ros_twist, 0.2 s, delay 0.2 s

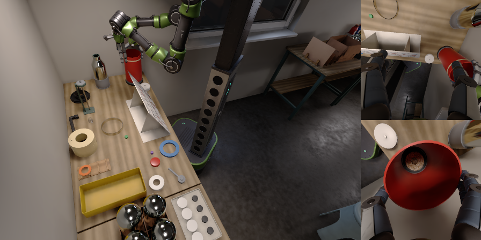R 587 58 238, 16 9 -98, 83 54 18, 126, tips 0 -69 146, 12 81 142, -12 80 143. L 473 295 390, 0 0 -100, 83 -56 0, 126, tips 0 75 145, 12 -74 147, -12 -74 147. Base. Camera -335 1091 1041, 27 -62 -74, -86 -50 11

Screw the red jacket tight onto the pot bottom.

right_twist: {linear: {x: -0.001, y: 0.019, z: -0.001}, angular: {x: -0.01, y: 0.00, z: -2.14}}
right_gripper: {position: 0.118}
right_thumb: {thumb_x: 0.000, thumb_y: 0.000, thumb_z: 0.000}
right_index: {index_x: 0.000, index_y: 0.000, index_z: 0.000}
right_middle: {middle_x: 0.000, middle_y: 0.000, middle_z: 0.000}
left_twist: {linear: {x: 0.000, y: 0.000, z: 0.000}, angular: {x: 0.00, y: 0.00, z: 0.00}}
left_gripper: {position: 0.126}
left_thumb: {thumb_x: 0.000, thumb_y: 0.000, thumb_z: 0.000}
left_index: {index_x: 0.000, index_y: 0.000, index_z: 0.000}
left_middle: {middle_x: 0.000, middle_y: 0.000, middle_z: 0.000}
cmd_vel: {linear: {x: 0.000, y: 0.000}, angular: {z: 0.00}}
